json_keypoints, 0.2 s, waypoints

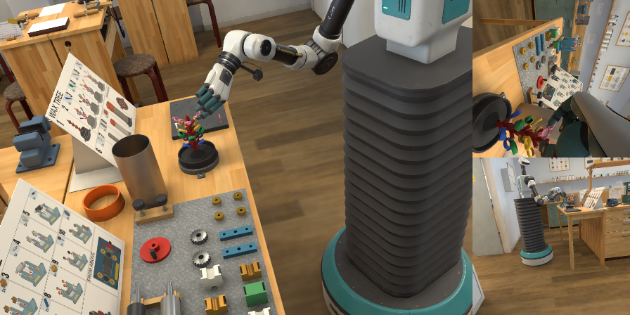R 517 -282 1020, 74 -33 -58, 41 91 0, 14, tips 15 26 124, 15 67 125, 7 43 72, -10 40 64, -21 39 58. Base. Camera 911 726 1657, -34 -72 -60, -83 53 -16
{"arm": {"points": [427.9, -242.8, 1089.6, 510.2, -297.9, 1019.7, 524.0, -267.0, 1019.7], "thumb": [15.0, 26.2, 124.1], "index": [14.8, 67.3, 124.9], "middle": [6.8, 42.9, 72.2], "ring": [-9.5, 40.0, 63.9], "little": [-20.9, 39.3, 58.0]}, "base": [0.0, 0.0, 0.000]}

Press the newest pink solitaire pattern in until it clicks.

{"arm": {"points": [422.1, -239.8, 1095.6, 504.8, -294.6, 1026.0, 518.1, -264.7, 1026.0], "thumb": [15.0, 28.2, 124.1], "index": [14.7, 65.5, 124.9], "middle": [6.2, 43.5, 74.1], "ring": [-9.5, 40.1, 65.7], "little": [-21.4, 38.9, 58.9]}, "base": [-0.1, -0.1, 0.000]}
